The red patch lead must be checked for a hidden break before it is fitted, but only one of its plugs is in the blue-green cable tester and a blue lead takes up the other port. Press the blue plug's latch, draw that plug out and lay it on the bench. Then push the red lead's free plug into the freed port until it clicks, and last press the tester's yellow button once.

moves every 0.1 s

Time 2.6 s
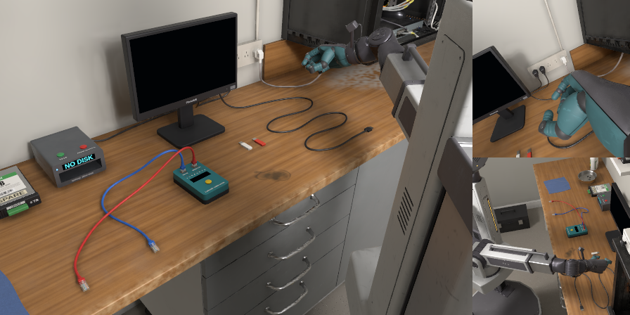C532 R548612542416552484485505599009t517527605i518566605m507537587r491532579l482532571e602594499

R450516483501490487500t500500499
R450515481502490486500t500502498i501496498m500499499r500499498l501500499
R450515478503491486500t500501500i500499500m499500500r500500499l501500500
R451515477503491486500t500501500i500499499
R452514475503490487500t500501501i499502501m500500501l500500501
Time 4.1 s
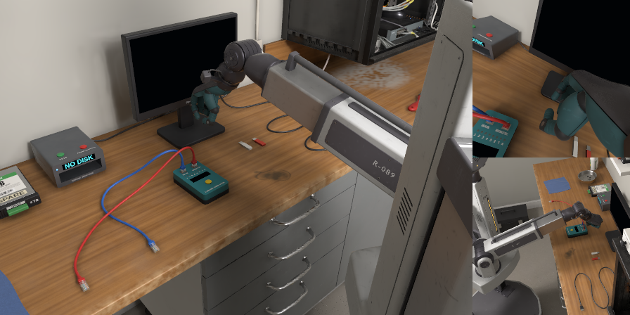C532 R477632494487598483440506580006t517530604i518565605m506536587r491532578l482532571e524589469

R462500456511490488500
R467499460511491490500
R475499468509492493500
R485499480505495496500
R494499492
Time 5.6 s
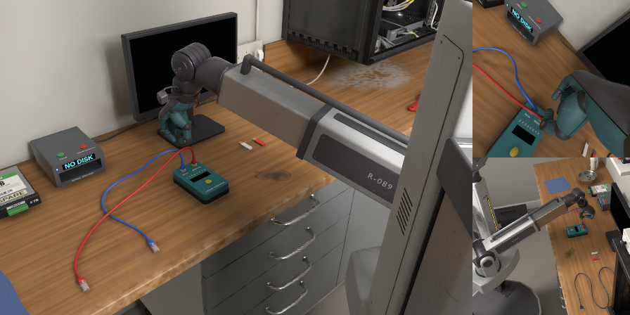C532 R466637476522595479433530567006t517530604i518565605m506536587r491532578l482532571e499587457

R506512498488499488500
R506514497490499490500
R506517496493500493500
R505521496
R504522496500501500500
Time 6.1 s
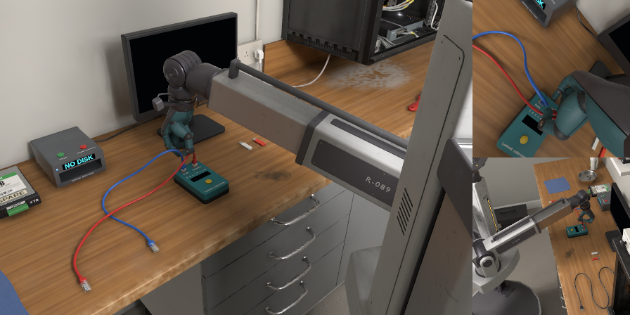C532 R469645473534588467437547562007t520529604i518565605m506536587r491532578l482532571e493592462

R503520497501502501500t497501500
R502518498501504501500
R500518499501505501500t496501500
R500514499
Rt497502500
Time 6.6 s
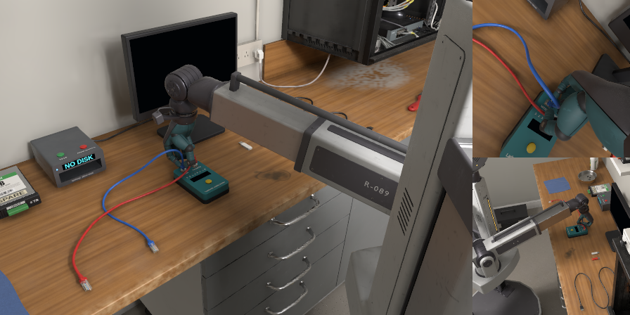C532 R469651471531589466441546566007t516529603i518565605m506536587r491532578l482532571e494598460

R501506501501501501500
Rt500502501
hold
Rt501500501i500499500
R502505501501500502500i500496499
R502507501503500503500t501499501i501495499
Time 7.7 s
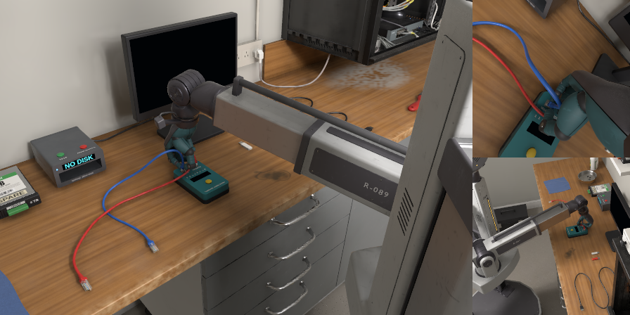C532 R469654472529590468440543568003t517529603i519557603m506536587r491531578l482532571e495600459

Rm500499496r500499496l501500497
Rt500505499i500497498m500498496r500499496l501500497
Rt500504500i501497499m500499496r500499496l501500497
Rt500505500i501496499m500499496r500499496l501500497
Rt500505499i501495498r500499496
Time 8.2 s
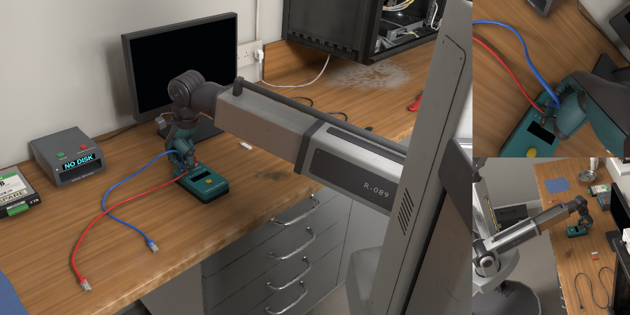C532 R469654472529590468440543568000t519534603i520556603m507534581r492530572l482532565e495601459

Rt500506498i501494497m500499496r500499496l501499498
Rt500506497i501493496l501499498
Rt499507497i501492496m500499497r500500497
R501503501
R501497501t500508496i502491495m500500497r500500497l501500498
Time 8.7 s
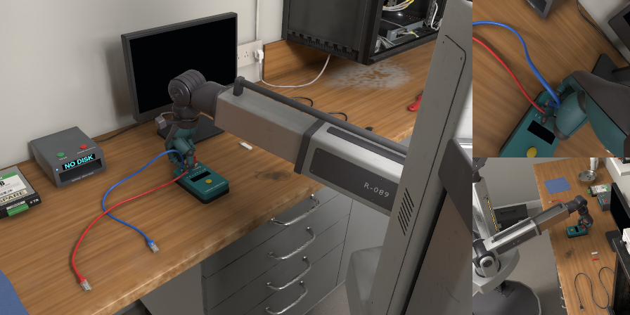C532 R469653472528590468440543568000t519535604i519557603m507533577r492529569l482531562e495600459

R501492502t500509495i502490494m500500497r500500497
R501488501t500510494i502488493r500500497l501500498
R502490501t499510494m500499498r500500497l501500498
Rt500511494i501488492m500499498r499500497
hold
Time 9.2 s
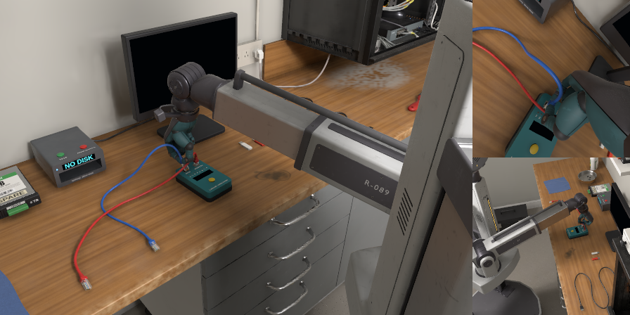C532 R469649472529590468440543568000t519537603i519556604m507532573r492529566l482530559e495597459

Rt500512493i503486490m500500497r499500497l501500499
hold
hold
R498485504
R494472507502499500500
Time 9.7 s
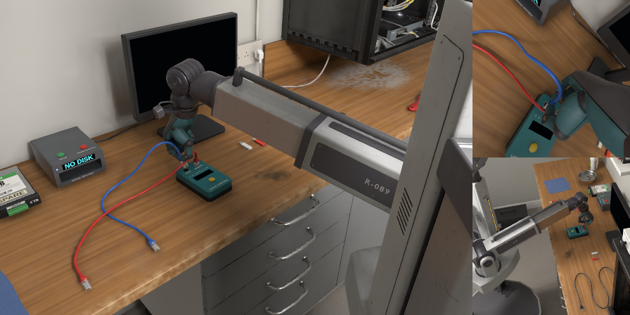C532 R469647472529590468440543568000t519537603i520556604m507533571r492529564l482530558e495595459

R489474506509498499500
R486485502515497499500m500500499l501501499
R486496498518496498500
R487502497519496498500
R487505497520496498500
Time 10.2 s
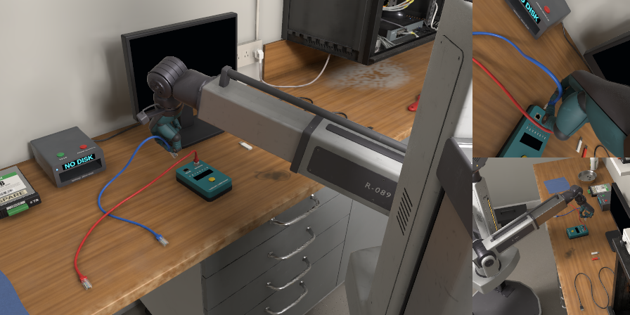C532 R462641474533594493438527573000t518537603i520556604m507533570r492529564l482531557e488591449

R488505497520496498500
R488505497519496497500
R488505497519496497500
R487506497519496498500
R488506497519496498500
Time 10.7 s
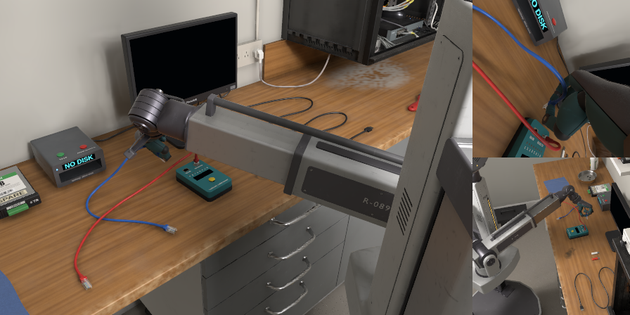C532 R455643473536589527433505574000t518537603i520556604m507533570r492529563l482531557e482600433

R490511498516496498500
R493515499512497499500
R496519499507499499500
R499519500503500500500
R500520501
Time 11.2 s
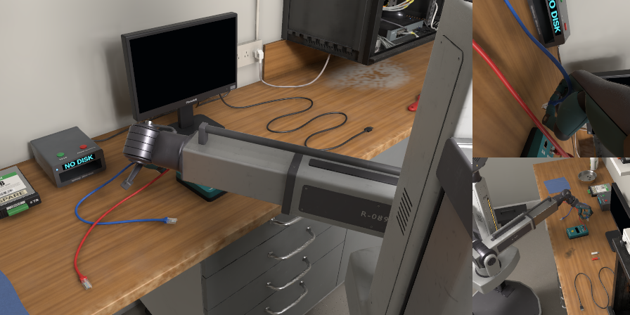C532 R451652473537581545430493571000t518537603i520556604m507533570r492529563l482531557e479612426

R501519501
R501512501
hold
hold
hold
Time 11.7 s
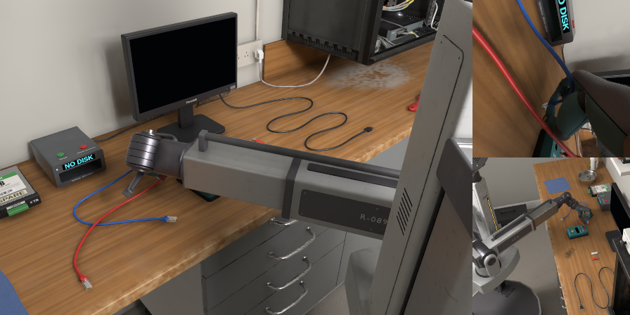C532 R451656473537582544430493571000t518537603i520556604m507533570r492529563l482531557e479616426

hold
hold
R502499501
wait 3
Rt501509495i502488492m500500501r500500501l501500501
Rt500501498i500498497m500501507r500500503l501499505
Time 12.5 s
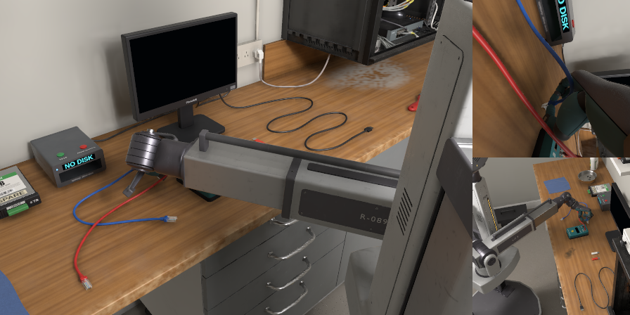C532 R452656473537582544430493571000t518537603i520556604m507533570r492529564l482531557e479616426

Rt499494499i498510501m500501513r500501510l500500508
Rt499490501i498513501m500503511r499501507l500501508
Rt499488502i498513501m499503510
Rt500492501i499507501m499504509r500501503
Ri500502500r500501503l500501502
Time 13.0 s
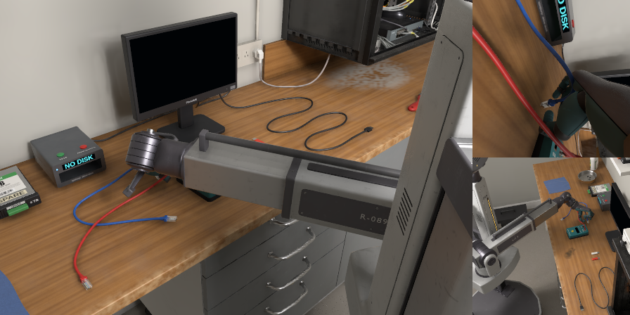C532 R452656473537582544430493571013t517526604i517571605m506536586r491530573l482531565e479616426

Rm500501502r500501503l500501502
Ri500499500r500501503l500501502
Rr500500503l500500504
Rm500499499
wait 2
R499484499
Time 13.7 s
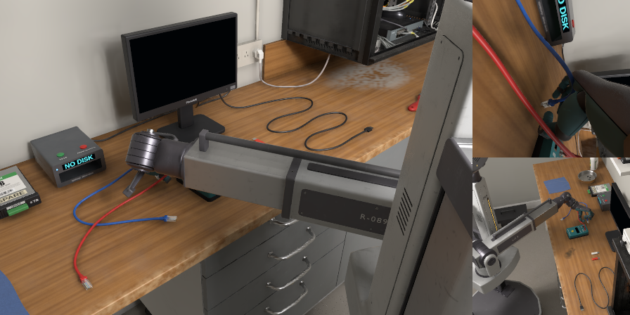C532 R452656473537582544430493571014t517525604i517570605m506536587r492531578l482532570e479616426

R497468496
R496454494
R495451492499499499500
R493459486493496497500
R491472481488493496500
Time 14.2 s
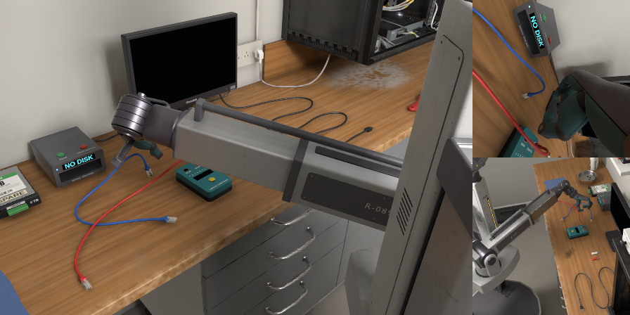C532 R448635467537583541428499569014t517525604i517570605m506536587r492531578l482532570e477598424

R491486479485492495500
R491495479484491495500
R492499478484490495500
R493500476483489496500
R493500475483489497500
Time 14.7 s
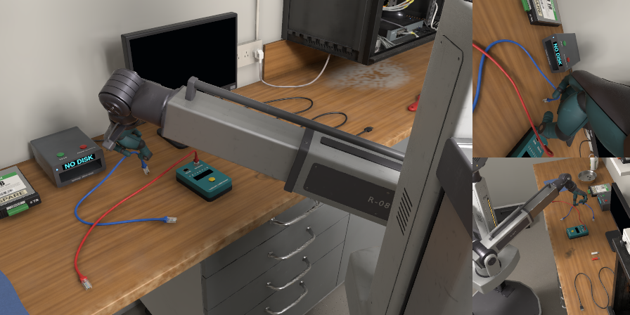C532 R444633456539589525419520554014t517525604i517570605m506536587r492531578l482532570e473587425

R492500476484489497500
R492501475484489498500
R493502475484489498500
R493502474484489499500
R493502474484489500500
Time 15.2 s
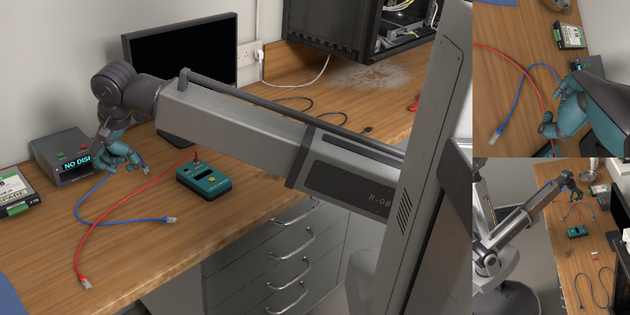C532 R439634440539592507411536526014t517525604i517570605m506536587r492531578l482532570e469583427

R493502474484488500500
R493502474484488501500
R493503474484488502500
R494503474484488503500
R494503474484488503500
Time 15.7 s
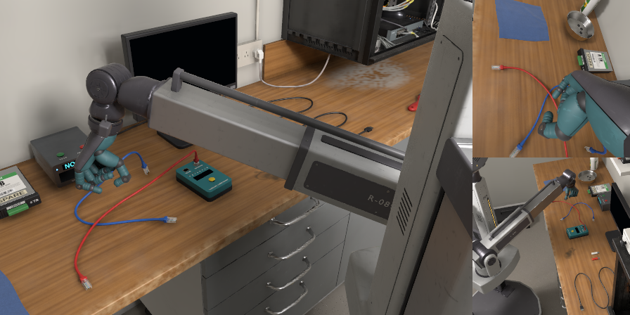C532 R435635425537592490407537495014t517525604i517570605m506536587r492531578l482532570e466585429

R494503475485489503500
R495503480488491503500
R496503485490493503500
R499502492494496502500
hold
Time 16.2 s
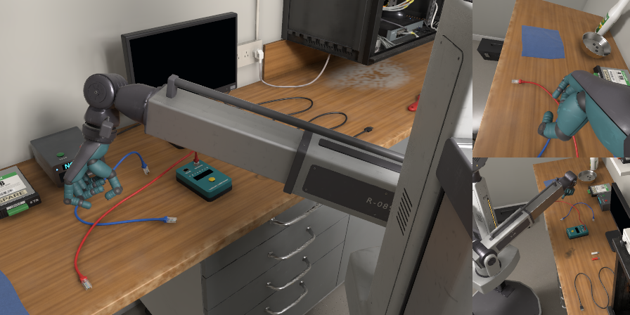C532 R433637417536591480408531477014t517525604i517570605m506536587r492531578l482532570e464588430

hold
hold
Rt500500501i500501502m500501501
Rt501495508i499509509m499506511
Rt502484515i501520514m498521527
Rt500473516i504528511m498552534
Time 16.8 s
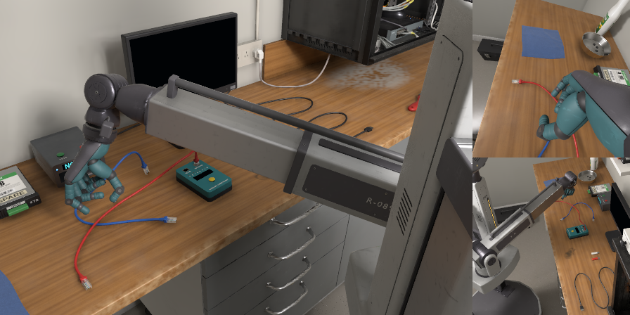C532 R433637417535591480408531477037t519515615i517584617m505548606r492531578l482532570e464588430

Rt498472510i504523504m501559524
Ri506513500m502541510
Rt498490500i504506499m502524500
hold
Rt499498500
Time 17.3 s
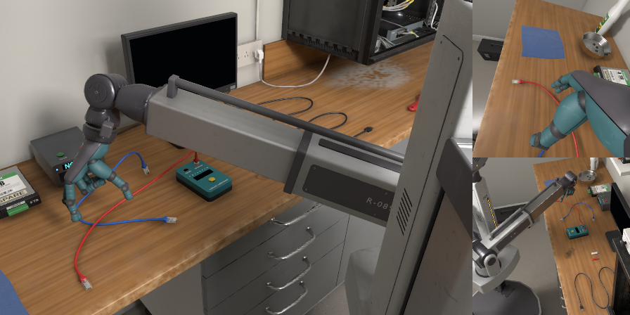C532 R433637417535591480408531477093t516490622i524604619m506604623r492531578l482532570e464588430

R500500498498498501500t499505500i500497501m500495500
R498501492494495502500t500509500i500494502m500490500
R496502486491493504500t500512500i500491503m500488500
R495502482488491506500t500511500i500492503m500489500
R495503480487490507500t500511500i500494502m500490500
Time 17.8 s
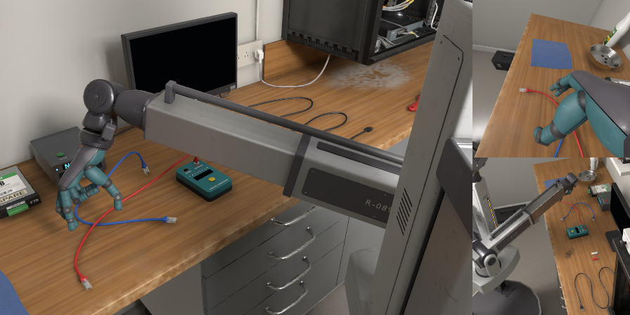C532 R431638411533590473409523466077t515502622i524595622m506592623r492531578l482532570e463592431

R495504481486489507500t500511500i500493501m500489500
R496505482486490508500t500509500i500492501m500489500
R496505483486490508500t500507500i500490501m500489500
R496505483486491509500t500505500i500490500m500489500
R495504485486491509500t500505500i500489500m500489500
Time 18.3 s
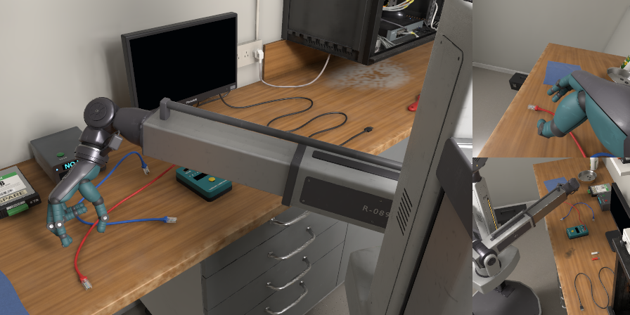C532 R427640400526586456416497445047t515516622i524581623m506574623r492531578l482532570e460602432

R496505486487492510500t500505500i500490500m500494500
R496505487487492510500t500506500i500490500m500495500
R497505489488493509500t500507500i500495500
R497503492490495508500t500507500i500494500
R499502495493497506500t499504500
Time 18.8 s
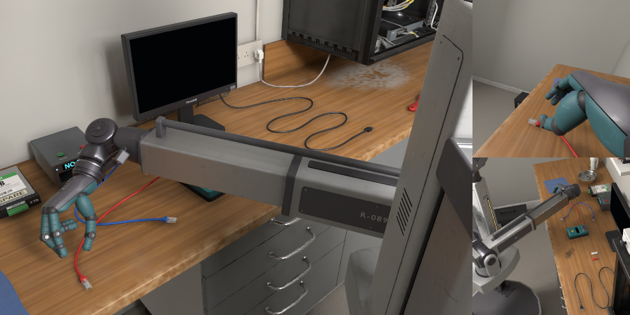C532 R425643393519579442426473438029t516525622i524569623m506567623r492531578l482532570e458613434

Rt499504500
Rt500504499i500497500m500498499r500500499l501500500
Rt500502500i500499500m500500499
Rt500501500i500501500m500501500
R501506500497499500500i500499500m501500500
